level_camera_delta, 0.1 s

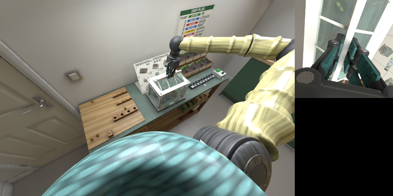R 171 526 617, 0 100 0, -48 0 88, 12. Base. Head -25 53. Camera 1666, 0 80 60, 100 0 0

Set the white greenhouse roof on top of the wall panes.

R501506500500500500488 B500500500 E501500
